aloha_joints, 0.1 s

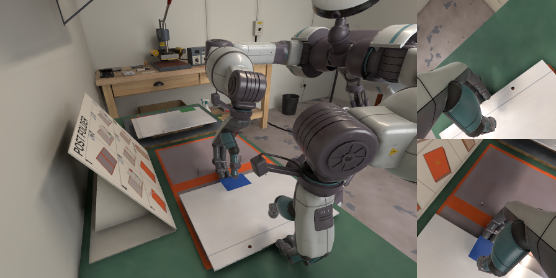R joints 130 11 -96 88 -97 85 -10, 785 179 47, 19 56 -80, 8 -83 -56, 40, tips 21 28 153, 30 88 154, 7 89 154. L joints 124 60 -87 83 94 -92 107, 788 401 44, -12 -66 -74, -5 -74 67, 40, tips 21 -28 153, 31 -88 155, 6 -88 155. Torso joints 286. Base. Camera 1053 632 434, -37 -81 -46, -90 44 -5
[2.159, 1.043, -1.527, 1.457, 1.648, -1.609, 1.865, 0.34, 0.021, -0.028, 0.153, 0.031, -0.088, 0.155, 0.006, -0.088, 0.155, 2.273, 0.191, -1.682, 1.529, -1.700, 1.479, -0.169, 0.34, 0.021, 0.028, 0.153, 0.030, 0.088, 0.154, 0.007, 0.089, 0.154, 0.286, 0.000, 0.000, 0.000]

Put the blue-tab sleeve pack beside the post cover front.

[2.152, 1.040, -1.523, 1.463, 1.660, -1.600, 1.863, 0.21, 0.021, -0.028, 0.153, 0.030, -0.074, 0.152, 0.006, -0.086, 0.154, 2.267, 0.186, -1.677, 1.529, -1.704, 1.464, -0.161, 0.21, 0.021, 0.028, 0.153, 0.030, 0.088, 0.154, 0.007, 0.070, 0.148, 0.286, 0.000, 0.000, 0.000]
